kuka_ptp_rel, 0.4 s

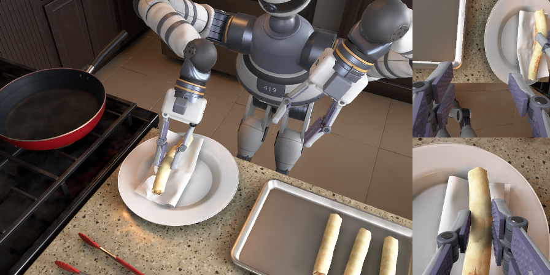R joints 150 18 69 85 89 71 51, 579 -71 985, 62 -3 -78, 20 -96 20, 22. L joints 155 35 83 66 -54 -94 47, 493 167 1113, 26 -39 -88, 10 -90 42, 60. Torso joints 376. Camera 1048 256 1606, -64 -32 -70, -45 89 0

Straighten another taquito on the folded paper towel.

R: PTP_REL {A1 0.07, A2 -0.45, A3 -0.72, A4 0.34, A5 -0.67, A6 0.44, A7 1.94}
R: GRIP(21.9)
